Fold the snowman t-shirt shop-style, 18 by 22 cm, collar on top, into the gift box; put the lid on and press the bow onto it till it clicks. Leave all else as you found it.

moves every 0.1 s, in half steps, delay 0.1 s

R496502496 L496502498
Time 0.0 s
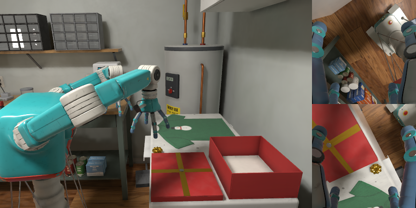C518 R491590440501600499473502596126t500427623i572500623m500572623r428500623e443547378 L445599524500600501527501404126t500573623i573500623m500427623r427500623e409555584

B500500503
B501500509
B502500520
R498502498 B503500535
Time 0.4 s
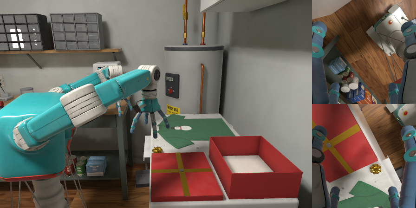C518 R491589441501600499471501596126t500427623i572500623m500572623r428500623e445547379 L444599525500600501528501404126t500573623i573500623m500427623r427500623e408555585

L500502500 B503500547
R498502500 B503499557
B502498566
B502497575
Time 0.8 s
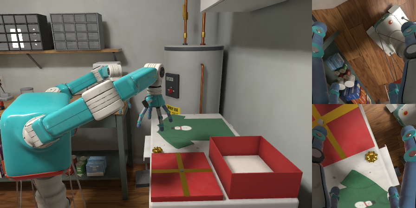C518 R497590461501600499460501592126t500427623i572500623m500572623r428500623e458547394 L440599539499600501540501408126t500573623i573500623m500427623r427500623e396555593

L496500498 B503496581
R492498501 B505498586
B508503580
L509510511498498502500 B510506580
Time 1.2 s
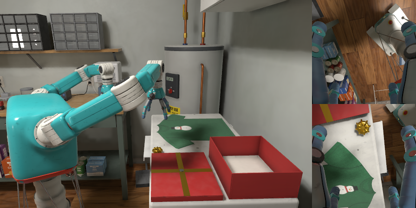C518 R498590493501600499439502580126t500427623i572500623m500572623r428500623e477547421 L424599555499600500560501420126t500573623i573500623m500427623r427500623e368556599

R505502493 B512510579
B511514565
B510519554
B509522550
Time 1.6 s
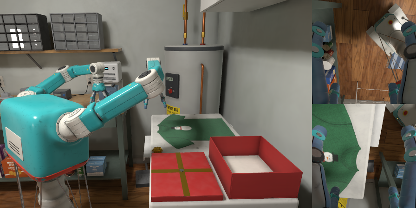C518 R493588529502600500420501561126t500427623i572500623m500572623r428500623e493547459 L406598569500600501580501440126t500573623i573500623m500427623r427500623e341557599

B508522553
B507522551
B506526539
L502496498 B505528530
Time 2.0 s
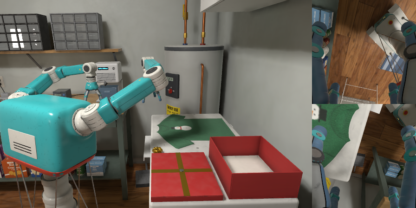C518 R485590560501600499410501543126t500427623i572500623m500572623r428500623e498548490 L391599581499600500590501457126t500573623i573500623m500427623r427500623e321558595

B503530527
B502532520
R499494492 B501533516
B500534510
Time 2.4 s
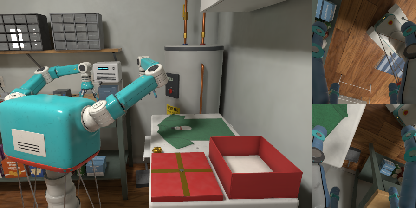C518 R479591574501600499406501534126t500427623i572500623m500572623r428500623e499547505 L384600586499600500594501466126t500573623i573500623m500427623r427500623e313557592

B499535505
R497494490 L497494492502502500500 B501536501
B512536499
L498500502 B528536491
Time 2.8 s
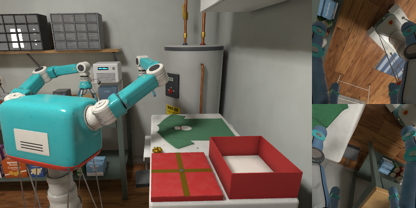C518 R477590579501600500405501530126t500427623i572500623m500572623r428500623e500547512 L381599588499600501595501469126t500573623i573500623m500427623r427500623e310557593

B540536484
B547535480
B549534478
B545533477
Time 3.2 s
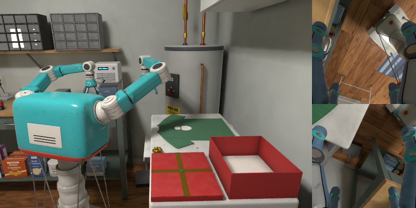C518 R482591602501600499404501529126t500427623i572500623m500572623r428500623e505548534 L387600610499600500595501470126t500573623i573500623m500427623r427500623e316557612

R499492492 B535533477
L502496496 B522532476
hold
B501532470
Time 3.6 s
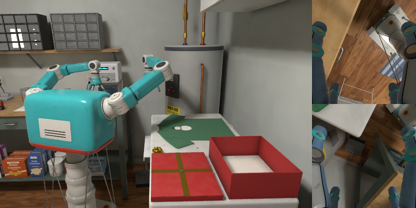C518 R487591610501600499405502531126t500427623i572500623m500572623r428500623e509548541 L392600620499600500595501468126t500573623i573500623m500427623r427500623e321557624

B500531477
B503529477
B505529462
B507529444
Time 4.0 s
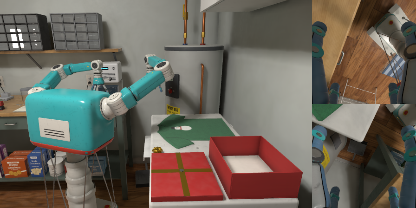C518 R491590609501600499406502535126t500427623i572500623m500572623r428500623e510548539 L396600622499600500594501465126t500573623i573500623m500427623r427500623e326557629

R503494490 B509527432
R500496496 B511525425
L502500502 B512523415
R504500500 B514521407
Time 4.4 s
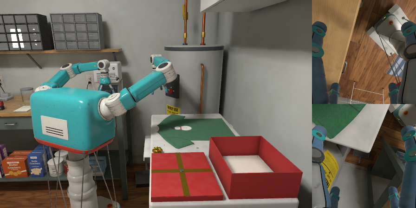C518 R503590597501600499412502548126t500427623i572500623m500572623r428500623e513548526 L411600623499600501588501452126t500573623i573500623m500427623r427500623e342557640

R502498496 B516517404
B518514401
B519511396
R502498498500502500500 L502498500 B521508392
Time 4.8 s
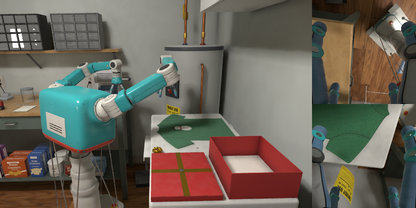C518 R519590576501600499424502565126t500427623i572500623m500572623r428500623e513548505 L434600622499600501575501434126t500573623i573500623m500427623r427500623e371557654

B522504393
L502498500 B523500395
B524497399
B524493409
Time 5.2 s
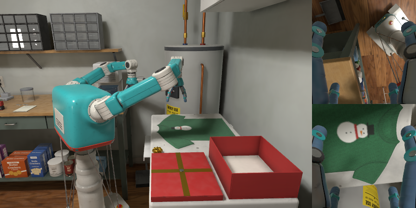C518 R531590544501600499447501585126t500427623i572500623m500572623r428500623e505548478 L463599612499600501554501416126t500573623i573500623m500427623r427500623e411557661

B525490418
B525487431
L500498500 B525484446
R500498504500498500500 B523481452
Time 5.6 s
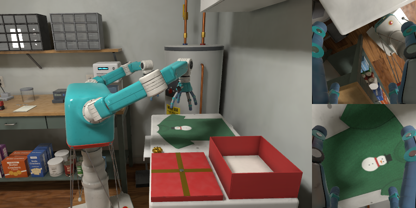C518 R536590512500600499472501596126t500427623i572500623m500572623r428500623e493548456 L489599596500600501528501404126t500573623i573500623m500427623r427500623e452557657

B520479455
B517477460
R498496500 B515475467
B512473473
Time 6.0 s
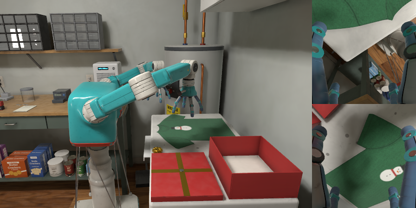C518 R536590491500600499489501599126t500427623i572500623m500572623r428500623e483548444 L506599583500600501510501401126t500573623i573500623m500427623r427500623e481557649

B510471478
B508469485
B505467493
R498496502 B503466501
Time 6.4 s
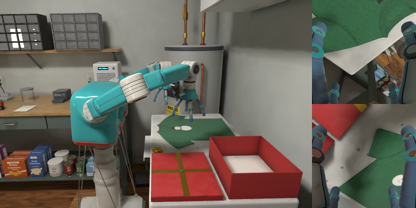C518 R535590479500600499500501600126t500427623i572500623m500572623r428500623e477548438 L515600573500600501499501400126t500573623i573500623m500427623r427500623e497557642

L494496503 B501465505
B500465506
B506465503
B518466500
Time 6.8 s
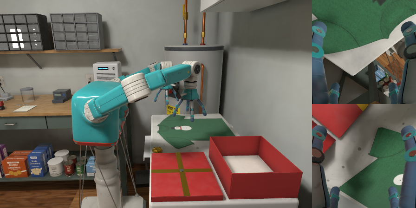C518 R535590479500600498502502600126t500427623i572500623m500572623r428500623e477548437 L515599573500600501498501400126t500573623i573500623m500427623r427500623e499557641

B524466512
B519466519
R494494505
hold
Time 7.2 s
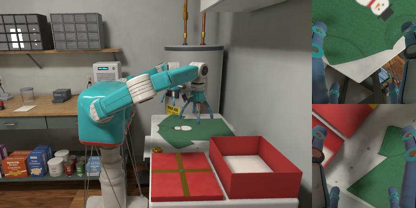C518 R545591478500600499501501600126t500427623i572500623m500572623r428500623e486548437 L524600573499600502499502400126t500573623i573500623m500427623r427500623e506557641

L494494505
hold
R501502492
hold
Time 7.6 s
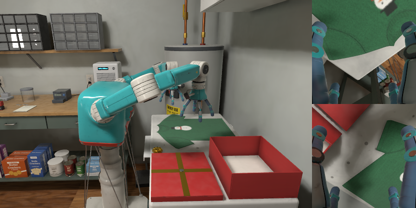C518 R545591479500600499500501600126t500427623i572500623m500572623r428500623e486548438 L523600573500600501500501400126t500573623i573500623m500427623r427500623e505557642

L496496502
hold
hold
hold
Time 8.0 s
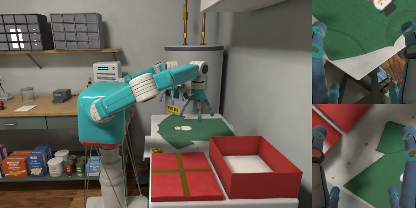C518 R545590479500600499500501600126t500427623i572500623m500572623r428500623e486548438 L523600573500600501500501400126t500573623i573500623m500427623r427500623e505557642

Li501500500r499500500 B500500500
Li507500497r493500497
Li513500493r487500493
R498498500 Li519500488r481500488
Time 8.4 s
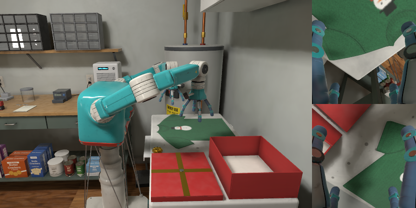C518 R544590480500600499500501600126t500427623i572500623m500572623r428500623e487548438 L523600573500600501500501400126t500573623i579500621m500427623r421500621e505557642

hold
Li511500492r489500492
R498496498 Li506500495r494500495
hold
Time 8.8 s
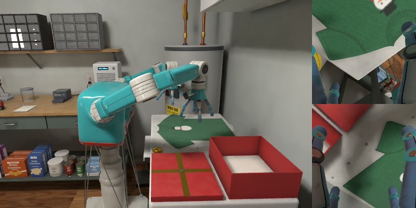C518 R544590480500600499500501600126t500427623i572500623m500572623r428500623e487548438 L523600574500600501500501400126t500573623i595500609m500427623r405500609e505557642

hold
Ri501500499r499500499 Li502500498r498500498
Ri507500497r493500497 L498496498
Ri512500494r488500494
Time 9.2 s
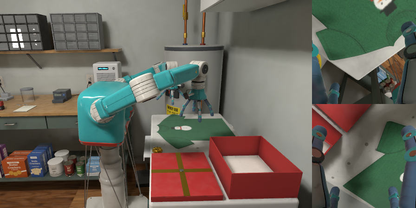C518 R544590479500600499500501600126t500427623i574500622m500572623r426500622e487548438 L523600573500600501500501400126t500573623i594500610m500427623r406500610e505557642

Ri519500489r481500489
L498498500
Ri511500492r489500492
Ri506500495r494500495
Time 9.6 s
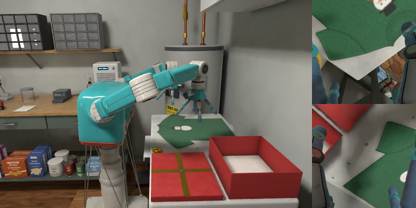C518 R544590479500600499500501600126t500427623i592500612m500572623r408500612e486548437 L523600573500600501500501400126t500573623i594500610m500427623r406500610e505557642

hold
R498498502i502500498r498500498 L498498502
R496500504t500507500m500493500 L496500502t500492500i502500498m500508500r498500498
R489506511500498500500t500512500m500488500 L494502503500504500500t500488500m500512500
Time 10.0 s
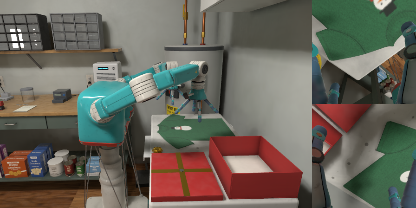C518 R544590480500600499500501600126t500429623i595500609m500571624r405500609e486548438 L523600574500600501500501400126t500571623i594500610m500429623r406500610e505558642

R482512518500494500500t500511500m500489500 L492506503500506500500t500489500m500511500
R477518525500492500500t500509499m500490499 L490512503500508500500t500491499m500510499
R473520529500494500500t500506500m500490500 L490516503500510500500t500494500m500511500
R473522531500494500500t500505500m500489500 L490516503500510500500t500495500m500511500
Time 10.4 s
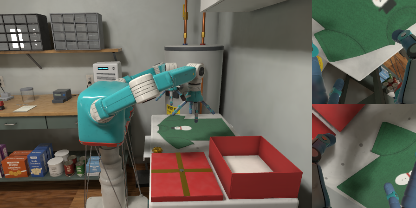C518 R540595485500600499495501600100t500443623i596500609m500556623r404500609e486549437 L521603574500600501494501400099t500557623i594500611m500444623r406500610e505559643

R473522531500492500500t500505500m500488500 L488516503500510500500t500495500m500512500
R471522531502492500500t500506500m500489500 L488516503500510500500t500494500m500512500
R471522531502492500500t500508500m500489500 L488516505500510500500t500492500m500512500
R473522531500492500500t500508500m500488500 L488516505500510500500t500492500m500512500
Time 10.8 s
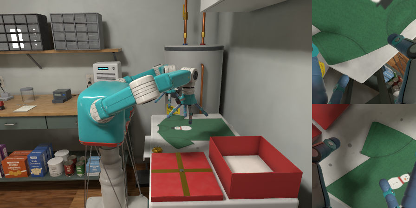C518 R534600491500600499489501599079t500450623i596500609m500543623r404500609e487550437 L519607575500600501486501401078t500550623i594500611m500458623r406500610e506561645

R473522531500492500500t500508500m500488500 L488516503498510500500t500492500m500511500
R473522531500492500500t500507500m500495500 L490516503498510500500t500493500m500505500
R471522531500492500500t500511500m500495500e505498508 L490514503500510500500t500489500m500504500
R471522531500492500500t500512500e507498509 L488514505500510500500t500488500
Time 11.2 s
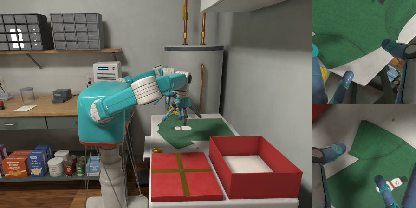C518 R529606498500600499483501599059t500460623i596500609m500533624r404500609e488550438 L517611576500600501479501402059t500539623i594500611m500467623r406500610e506564646

R473522531502492500500t500508498i499500501m500485496r501500501e509502509 L488516505500510498500t500491498i501500499m500515496r499500499
R473522531502492500500t500502500i501500500m500499500r499500500e511504511 L488516503500510498500t500498500i502500498m500501500r498500498
R473524531500492500500t500502500e511502513 L488516503500510500500t500499500i503500497r497500497
R473522531500492500500 L490516505500510500500
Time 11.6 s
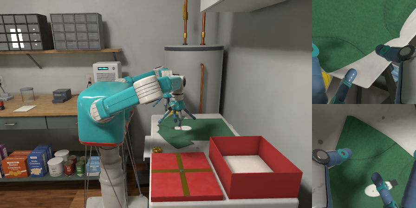C518 R523611505500600499477501597047t500468623i596500608m500528623r404500608e490550440 L515615576500600500471500404047t500532623i594500611m500472623r406500611e506566648

R471522531500494500500 L490516505500510500500
R471522531500494500500m500501500 L488516503500510500500r498500498
R473522531500492500500 L488516503500510500500
R473522531502492500500 L488516503500510500500
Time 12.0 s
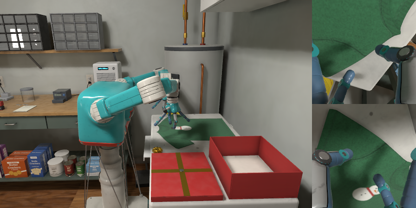C518 R517617512500600499472501596048t500470623i595500610m500531623r405500610e494551444 L513619577500600500464500407048t500531623i594500611m500469623r407500611e506569649

R473522531502492500500 L488516503500510500500
R473522531500492500500 L488516503500510500500r498500498
R473520531500492500500 L490514505500510500500
R475520527500494500500 L492512505500508500500
